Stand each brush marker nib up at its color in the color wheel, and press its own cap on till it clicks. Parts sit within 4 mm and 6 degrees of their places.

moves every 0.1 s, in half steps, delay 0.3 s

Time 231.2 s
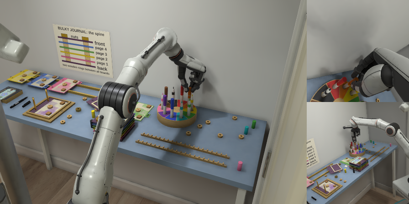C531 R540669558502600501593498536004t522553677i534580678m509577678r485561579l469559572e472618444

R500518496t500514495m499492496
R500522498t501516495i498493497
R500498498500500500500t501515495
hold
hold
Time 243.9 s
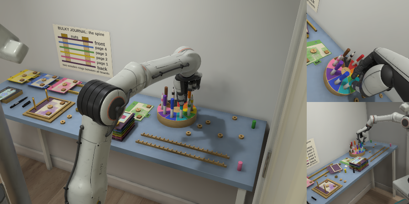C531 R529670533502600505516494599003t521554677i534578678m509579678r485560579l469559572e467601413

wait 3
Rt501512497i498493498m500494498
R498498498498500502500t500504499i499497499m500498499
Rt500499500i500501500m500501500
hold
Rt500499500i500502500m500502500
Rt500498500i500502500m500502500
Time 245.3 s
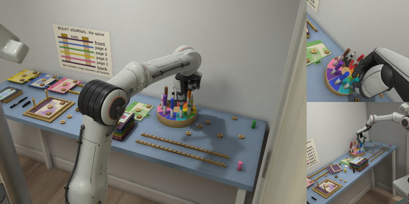C531 R529670533501600504516496599014t521549677i534583678m509584678r486560580l468559573e467601413

Rt500498500r500500505l500500504
Ri500499500r500500503l501500502
Rr500500503l501500502
Rr500500502l501500502
Rr500499502l501500502
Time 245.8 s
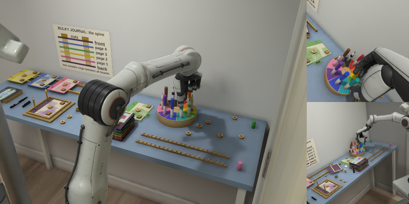C531 R529670533501600504516496599038t522537677i533597678m509597678r486559590l469557581e467601413

Rl501499501
Rl501499501
R500494496
R500486496
R504476498
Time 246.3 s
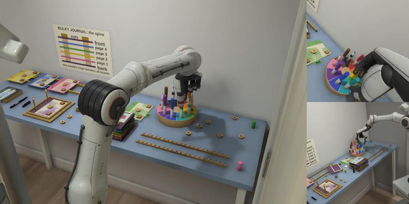C531 R529670533501600504516496599038t522537677i533596678m509596678r486557593l470556584e467601413

R514466496500500498500
R534466496500500496500
R562484494498500494500
R586506492496500492500
R594520490496500492500
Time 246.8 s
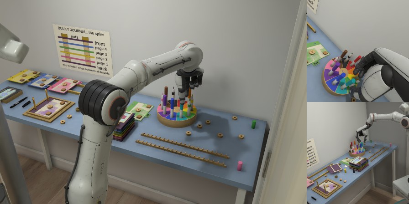C531 R531665533502600504516495599038t522537677i533596678m509596678r486557593l470555584e468601413

R596520490498500490500
R596522490498500488500
R594522492498500486500
R594522492496500486500
R594522490496500486500
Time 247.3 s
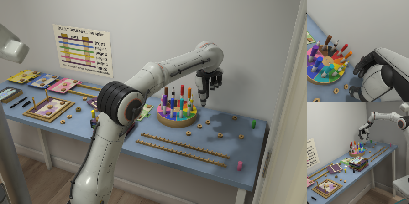C531 R555668531509600501515497599038t522537677i533596678m509596678r486557593l470555584e477606420

R592522492498500486500
R594524492498500486500
R594524492496500486500
R594524492496500486500
R588524492498500488500
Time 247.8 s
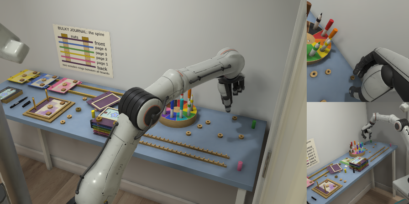C531 R581674529521598498514499599038t522537677i533596678m509596678r486557593l470555584e490615427

R580524492500500490500
R556520496
R528514498500500496500
R508504498
hold
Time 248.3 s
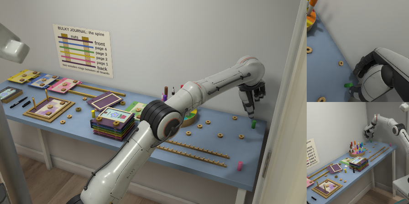C531 R605681527529596495514501599038t521537677i533596678m509596678r486557593l470555584e504629433

hold
R498498500
hold
hold
hold
hold
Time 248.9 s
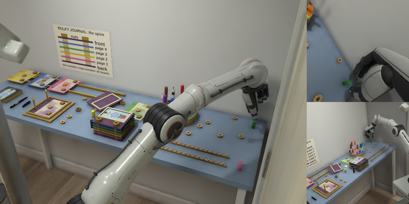C531 R608683527530595495514501599038t522537677i533596678m509596678r486557593l470555584e507632434

R504508498t500504500i500496500m500496500
R508520496502502498500t500505500i500495500m500495500
R508532496t500505500m500495500
R502532496t500505500i500495500m500495500
R500534498500500498500t500504500i500495500m500495500
R500530498t500504500i500495500m500495500
R498522498t500505500i500495500m500495500
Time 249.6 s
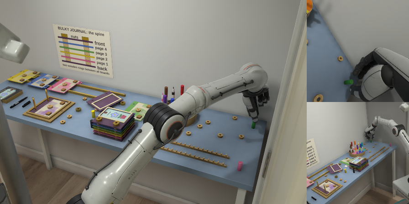C531 R609688527531595495515500599028t522542677i533591678m509591678r486557593l470555584e507632433

R498514498t499505500i500495500m500495500
Rt499505500i500495500m500495500
Rt500505500i500495500m500494500
Rt500505500i500495500m500494500
Rt500500499i500495500m500500499
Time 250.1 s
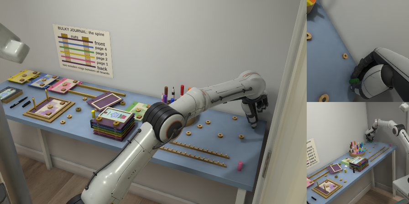C531 R609695527532595495515500599013t521549677i534583678m509583678r486557593l470555584e506631433

Ri500494500
R500500498t500505498i500499499m500496498
R500498498t501511497i499498498m500493498r500500498l500501498
R498490498t501514497i499498498m500492498r500500496l501500496
R492480498500498500500i499496498r500500496l501501496
